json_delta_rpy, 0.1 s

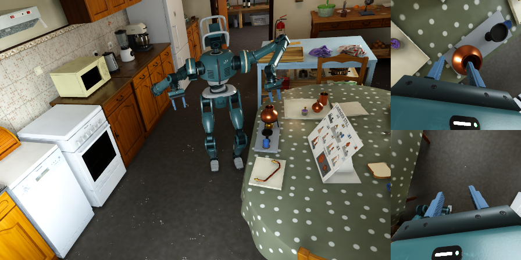R 457 -317 268, 36 9 -93, 24 -97 0, 60. L 461 351 229, 31 12 -94, 34 -94 -1, 52. Base. Camera 2082 -130 1146, -83 -5 -56, 3 99 -14

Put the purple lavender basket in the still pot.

{"left": {"position": {"x": -7.4, "y": 20.6, "z": 1.9}, "rotation": {"roll": 0.0, "pitch": 0.2, "yaw": 1.5}, "grip": 0.36}}
